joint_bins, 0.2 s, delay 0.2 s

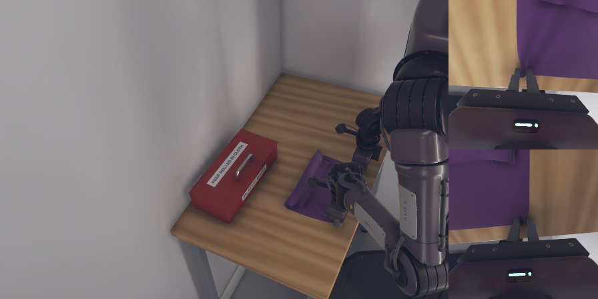R joints -27 25 -34 108 -11 -71 51, 209 -116 13, 1 1 -100, -1 -100 -1, 14. L joints -21 27 -41 107 -15 -73 61, 207 95 13, 0 0 -100, 0 -100 0, 14. Torso joints 945. Base. Camera 29 834 1130, 41 -55 -73, -86 -49 -11

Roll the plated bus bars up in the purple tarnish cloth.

129 128 126 128 130 127 128 17 130 127 126 127 129 127 128 16 128 128 128 128
